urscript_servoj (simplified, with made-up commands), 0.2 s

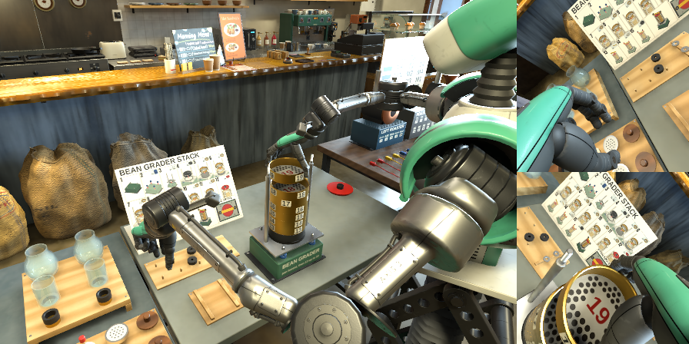R joints 84 43 -86 119 50 -85 79, 459 -79 329, -4 0 -100, 100 -5 -4, 96, tips 15 -17 120, 21 114 118, 4 114 120, -13 112 119, -29 110 99. L joints 31 50 -17 89 63 -69 -15, 548 352 265, 0 1 -100, -91 41 0, 37, tips 15 -21 125, 24 -73 126, 6 -73 125, -10 -40 66, -21 -39 59. Torso joints 346. Base. Camera 64 758 790, 45 -77 -45, -86 -52 1
right: servoj([1.4726, 0.7537, -1.4960, 2.0804, 0.8811, -1.4843, 1.3825])
right: rq_move(0)
right: set_thumb([0.015, -0.017, 0.120])
right: set_index([0.021, 0.114, 0.118])
right: set_middle([0.004, 0.114, 0.120])
right: set_ring([-0.013, 0.112, 0.119])
right: set_little([-0.029, 0.110, 0.099])
left: servoj([0.5421, 0.8812, -0.2979, 1.5522, 1.1037, -1.2037, -0.2576])
left: rq_move(158)
left: set_thumb([0.015, -0.021, 0.125])
left: set_index([0.024, -0.073, 0.126])
left: set_middle([0.006, -0.073, 0.125])
left: set_ring([-0.010, -0.040, 0.066])
left: set_little([-0.021, -0.039, 0.059])
set_torso([0.346])
set_base([0.000, 0.000, 0.0000])

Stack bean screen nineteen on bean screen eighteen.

right: servoj([1.4660, 0.7500, -1.4981, 2.1074, 0.8729, -1.4985, 1.4050])
right: set_thumb([0.014, 0.000, 0.124])
right: set_index([0.020, 0.100, 0.123])
right: set_middle([0.004, 0.108, 0.121])
left: servoj([0.5413, 0.8805, -0.2981, 1.5514, 1.1035, -1.2027, -0.2582])
left: set_index([0.024, -0.073, 0.125])
left: set_middle([0.006, -0.073, 0.126])
